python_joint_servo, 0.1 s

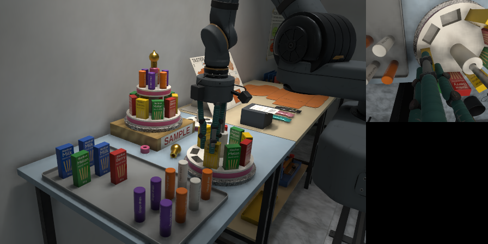R joints -6 29 35 136 -3 11 -69, 459 -89 106, 0 0 -100, 68 -73 0, 26. Torso joints 792. Base. Camera 103 573 447, 53 -77 -34, -82 -58 4
arm.servo_j([-0.097, 0.502, 0.602, 2.374, -0.044, 0.194, -1.211])
arm.gripper.move(0.026)
torso.move(0.792)
base.move(0.000, 0.000, 0.000)

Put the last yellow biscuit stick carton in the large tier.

arm.servo_j([-0.097, 0.505, 0.623, 2.369, -0.041, 0.175, -1.207])
arm.gripper.move(0.022)
